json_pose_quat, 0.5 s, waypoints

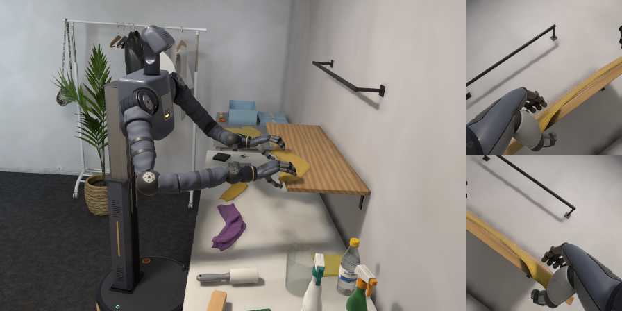R 684 -248 424, 76 29 -58, 54 21 81, 58, tips 15 10 124, 21 83 125, 4 84 125, -13 85 122, -27 87 109. L 631 41 424, 81 -2 -58, -58 2 -81, 55, tips 15 -13 124, 21 -83 126, 4 -83 125, -13 -85 122, -27 -83 111. Base. Camera 683 -1699 1042, -14 93 -35, 98 17 6
{"right": {"position": [0.684, -0.248, 0.424], "rotation": [0.258, 0.502, 0.735, 0.376], "gripper": 0.058, "thumb": [0.015, 0.010, 0.124], "index": [0.021, 0.083, 0.125], "middle": [0.004, 0.084, 0.125], "ring": [-0.013, 0.085, 0.122], "little": [-0.027, 0.087, 0.109]}, "left": {"position": [0.631, 0.041, 0.424], "rotation": [0.319, -0.619, 0.638, -0.328], "gripper": 0.055, "thumb": [0.015, -0.013, 0.124], "index": [0.021, -0.083, 0.126], "middle": [0.004, -0.083, 0.125], "ring": [-0.013, -0.085, 0.122], "little": [-0.027, -0.083, 0.111]}, "base": [0.000, 0.000, 0.000]}

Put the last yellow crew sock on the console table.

{"right": {"position": [0.680, -0.249, 0.435], "gripper": 0.038, "thumb": [0.016, 0.030, 0.123], "index": [0.021, 0.072, 0.125], "middle": [0.004, 0.076, 0.125], "ring": [-0.013, 0.074, 0.122], "little": [-0.027, 0.076, 0.109]}, "left": {"position": [0.627, 0.042, 0.435], "gripper": 0.033, "thumb": [0.016, -0.034, 0.121], "index": [0.021, -0.071, 0.125], "middle": [0.004, -0.075, 0.124], "ring": [-0.013, -0.076, 0.122], "little": [-0.027, -0.078, 0.109]}}
